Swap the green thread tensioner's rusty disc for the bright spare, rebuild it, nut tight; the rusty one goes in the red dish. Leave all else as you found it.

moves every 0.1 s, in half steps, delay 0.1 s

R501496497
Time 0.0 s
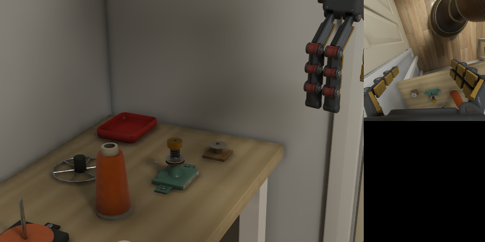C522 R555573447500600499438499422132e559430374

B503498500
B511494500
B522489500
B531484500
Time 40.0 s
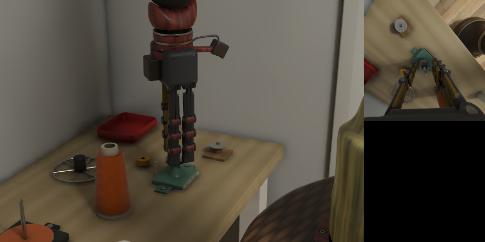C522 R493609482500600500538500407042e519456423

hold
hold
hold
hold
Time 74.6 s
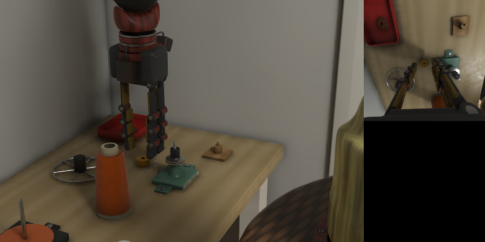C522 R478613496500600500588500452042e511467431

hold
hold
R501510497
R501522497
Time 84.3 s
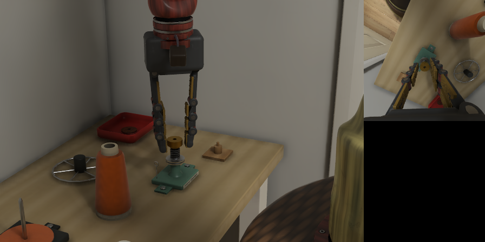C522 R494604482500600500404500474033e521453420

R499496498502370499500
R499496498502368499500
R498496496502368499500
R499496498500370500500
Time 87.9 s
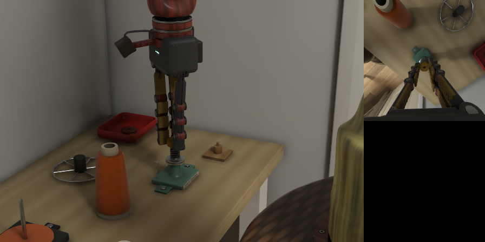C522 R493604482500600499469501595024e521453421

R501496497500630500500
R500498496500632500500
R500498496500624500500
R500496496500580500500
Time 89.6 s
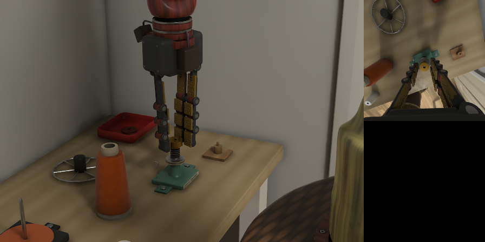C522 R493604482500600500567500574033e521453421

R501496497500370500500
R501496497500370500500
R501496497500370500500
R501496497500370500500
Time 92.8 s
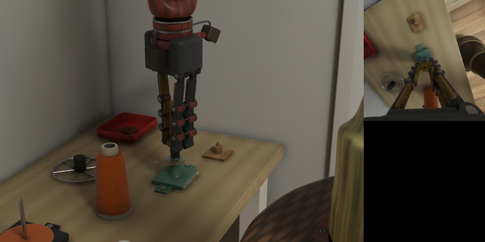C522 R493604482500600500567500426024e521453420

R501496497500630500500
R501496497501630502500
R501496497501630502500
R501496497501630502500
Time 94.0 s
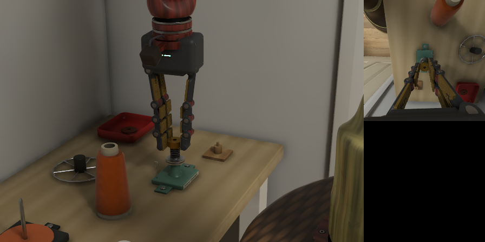C522 R493604482501600500411501545024e521453420

R501496497501632502500
R501496497501630502500
R501496497501630502500
R501496497501630502500
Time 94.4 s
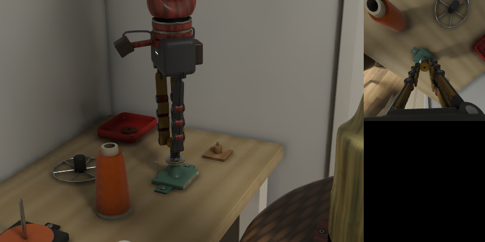C522 R493604482500600499480501598024e521453420

R501496497500632500500
R501496497500632500500
R501496497500622500500
R501496497500580500500
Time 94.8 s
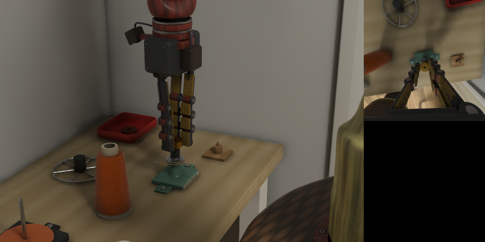C522 R493604482500600500564500577024e521453420

R503496496500534500500
hold
hold
R503496496500500500510
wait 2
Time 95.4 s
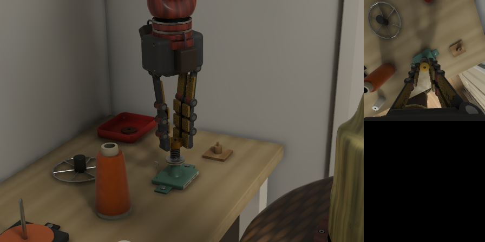C522 R493604482500600500581500558024e521453420

hold
hold
hold
R499496498500490500500
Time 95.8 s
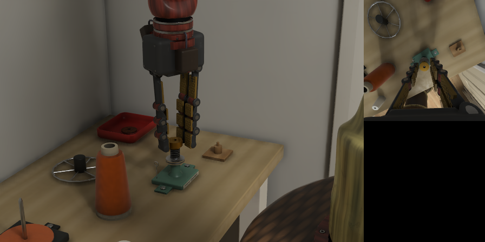C522 R493604482500600500581500558032e521453420

R498496496500450500500
R498496496500404500500
R501496497502376499500
R501496497502370499500
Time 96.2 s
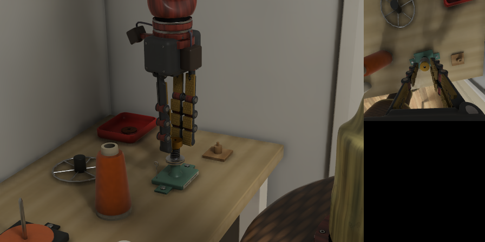C522 R493604482500600499550501587034e521453420

R503496496500370500500
R501498497500370500500
R502498499500368500500
R501496497502368499500
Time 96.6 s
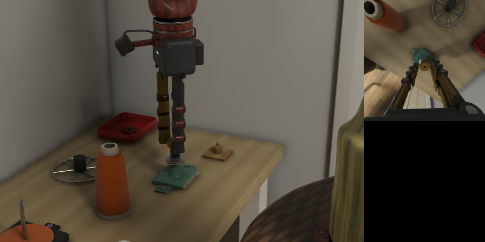C522 R493604482500600500474500597034e521453420

R501496497502370499500
R501496497499370498500
R502496499499370498500
R500496500500370500500
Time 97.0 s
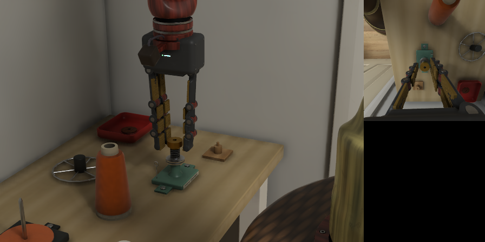C522 R494604482500600500408500539034e521453420

R501496497500370500500
R501496497502370499500
R501496497502370499500
R499498498500370500500
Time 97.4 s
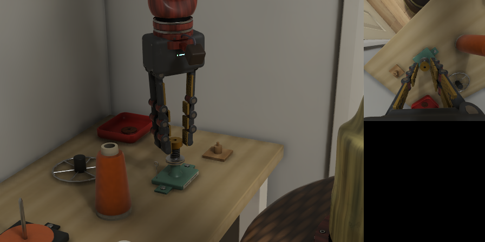C522 R494604482500600500418500443034e521453420

R499498498500368500500
R499496498502368499500
R501496497502370499500
R499496498502370499500
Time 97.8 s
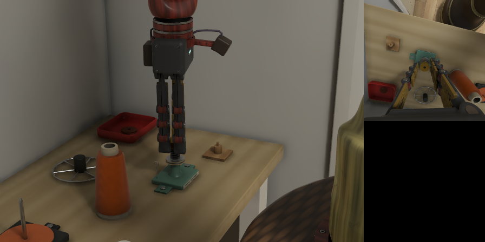C522 R493604482500600500483500402034e521453420

R499496498499370498500
R499496498499378498466
R500496496500420500500
R500496496501466502500
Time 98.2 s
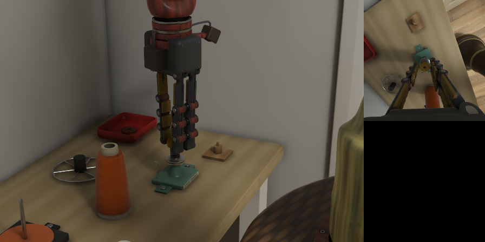C522 R493604482500600500571500430034e521454421

hold
hold
hold
hold
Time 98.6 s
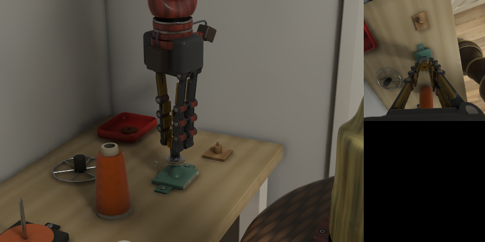C522 R493604482499600500575500434025e521453420

hold
R501496497500508500500
R501496497500548500500
R502496499500596500500
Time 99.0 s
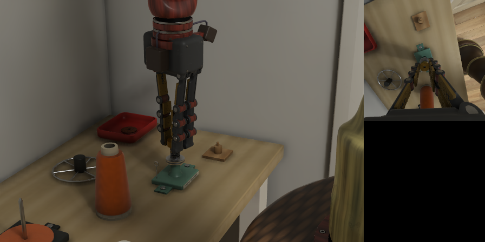C522 R493604482499600500572500431024e521453420

R502496499500624500500
R502496499500630500500
R503496496500630500500
R503496496500630500500
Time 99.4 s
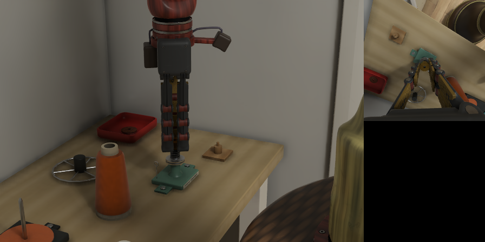C522 R493604482500600500498500400024e521453420

R503496496500630500500
R503496496501630502500
R503496496501632502500
R503496496499632503500
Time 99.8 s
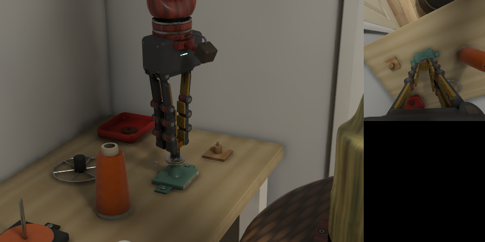C522 R493604482500600500421501439024e521453420

R503496496499630503500
R500496496499630503500
R500496496500630500500
R500496496500632500500
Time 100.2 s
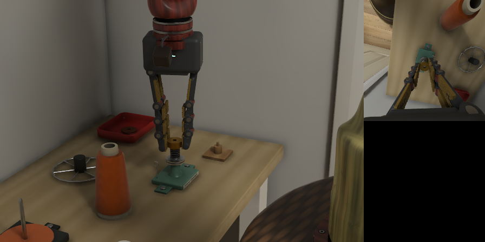C522 R494604482500600500401500513024e521453420

R500496496501632502500
R500496496501630502500
R501496497501630502500
R501496497501630502500
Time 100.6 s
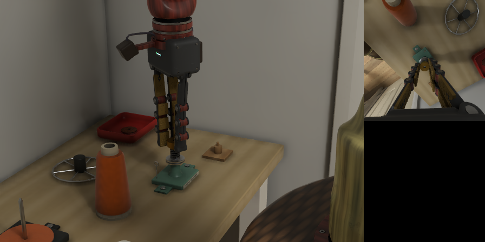C522 R493604482500600500459500591024e521454420

R499496498501630502500
R499496498501630502500
R499496498501632502500
R499496498501624502500
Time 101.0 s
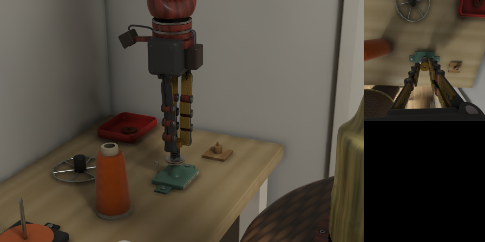C522 R493604482500600500545500589024e521454420

R499496498501580502500
R501496497500534500500
hold
hold
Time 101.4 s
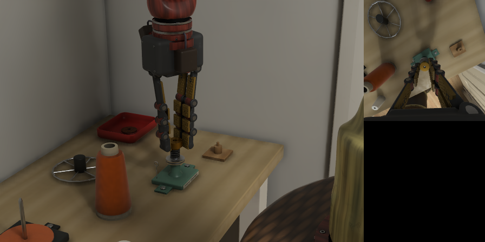C522 R493604482500600500581500558024e521454420

hold
R501496497500500500510
R501496497500500500509
hold
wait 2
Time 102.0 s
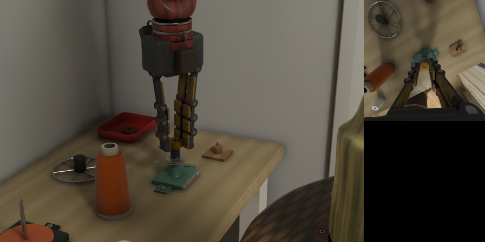C522 R493604482500600500581500558028e521454420

hold
R499496498500472500500
R501498497500424500500
R501498497500386500500
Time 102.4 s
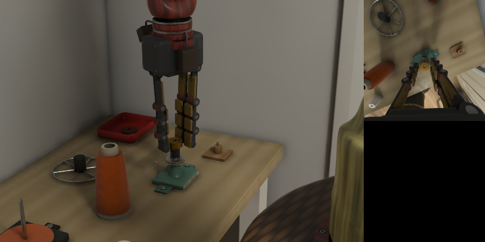C522 R493604482500600499574500568033e521454420

R503498496500372500500
R501496497502370499500
R501496497502370499500
R501496497500370500500
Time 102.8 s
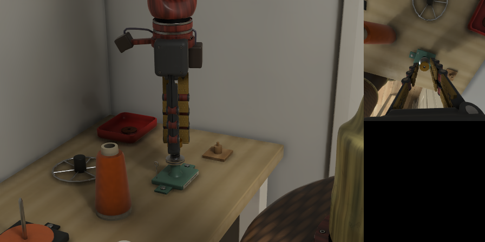C522 R493604482500600500507500600033e521454420

R501496497500370500500
R502496499500370500500
R501496497500370500500
R501496497500370500500
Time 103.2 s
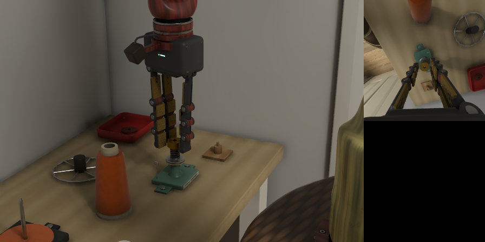C522 R494604482500600500419500559033e521454420

R501496497502368499500
R502496499502368499500
R500496500501370497500
R499496498499370498500
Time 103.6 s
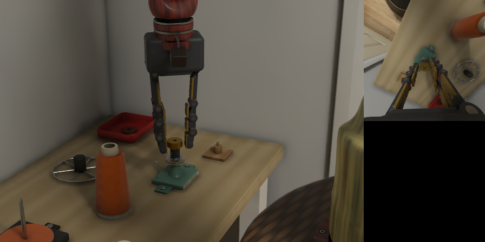C522 R494604482500600500404500473033e521453420

R499496498500370500500
R501496497500370500500
R501496497502370499500
R499498498502370499500
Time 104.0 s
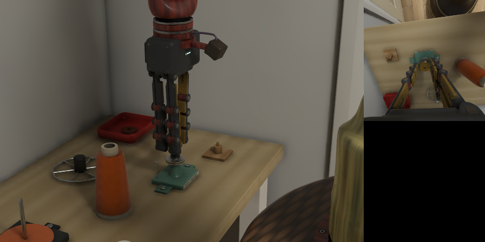C522 R494604482500600500461500408033e521454420

R498498496500370500500
R499496498500370500500
R501496497502368499500
R501496497502368499500
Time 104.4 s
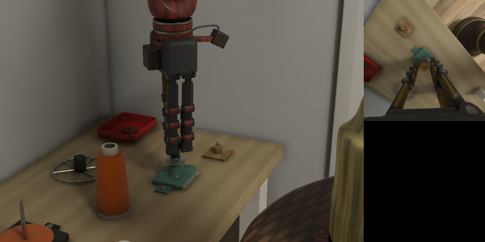C522 R493604482500600500547500412033e521454420

R500496496502370499500
R498496496500370500500
R500496496499370498500
R501496497500396500467
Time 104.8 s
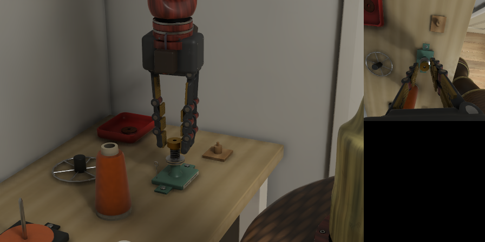C522 R493604482500600500598500482033e521454420

R501496497500444500500
hold
hold
hold
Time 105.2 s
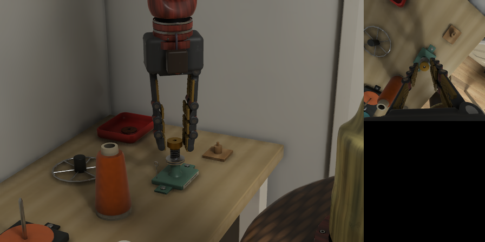C522 R493604482500600499598500518032e521454420

hold
hold
hold
hold
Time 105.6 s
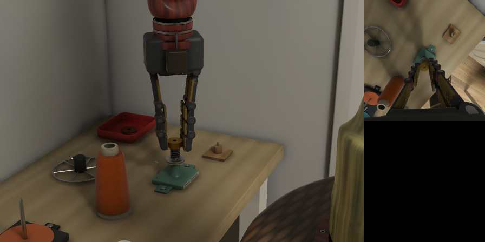C522 R493604482500600499598500518024e521454420

hold
hold
hold
R499496498500550500500
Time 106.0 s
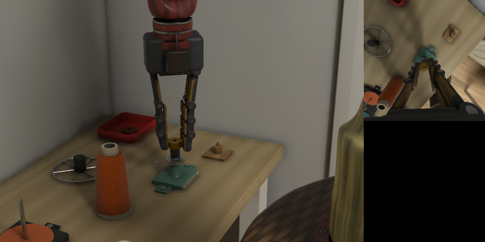C522 R493604482500600499598500518024e521454420

R499496498500600500500
R499496498501628502500
R499496498501630502500
R500496500500630500500
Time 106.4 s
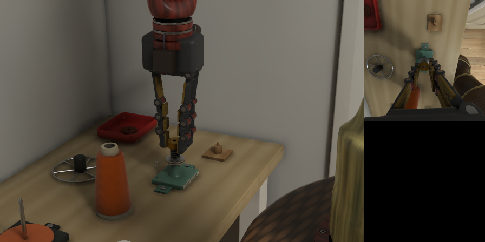C522 R493604482500600500594500465024e521454420

R500496500501630502500
R502496499501630502500
R502496499501630502500
R502496499501630502500
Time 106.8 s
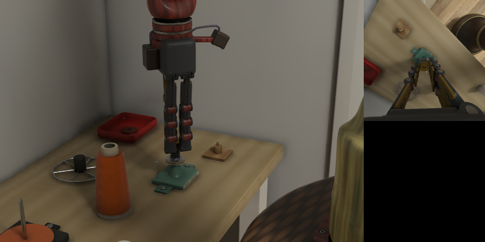C522 R493604482500600500520500402024e521454420

R502496499501632502500
R502496499501632502500
R504496498501630502500
R504496498500630500500
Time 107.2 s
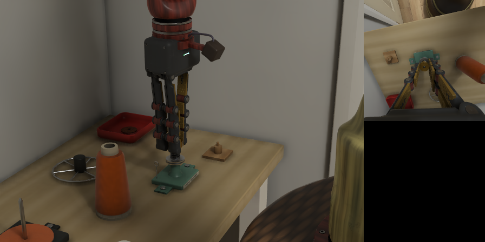C522 R493604482500600500436500423024e521454421

R503496496500632500500
R503496496500632500500
R503496496500630500500
R503496496500630500500
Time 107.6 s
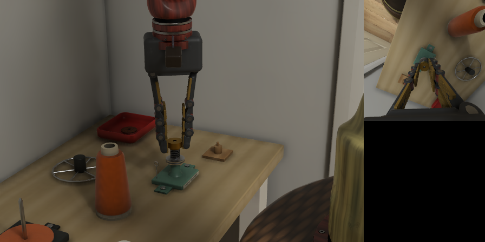C522 R493604482500600500400500491024e521454420

R503496496500630500500
R503496496501630502500
R502496495501632502500
R500496496500632500500
